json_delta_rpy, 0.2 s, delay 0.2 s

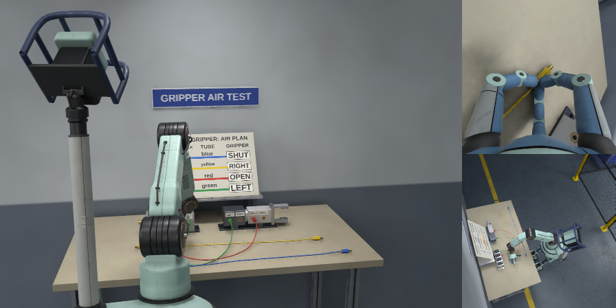R 454 46 9, 8 67 -74, 90 28 35, 5, tips 0 -11 133, 9 5 131, -9 5 134. Base. Camera -1301 69 804, 95 -20 -24, -21 -98 0

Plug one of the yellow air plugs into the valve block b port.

{"arm": {"position": {"x": 0.0, "y": -0.4, "z": 0.5}, "grip": 0.00, "index": {"index_x": -0.2, "index_y": -0.2, "index_z": 1.0}}}
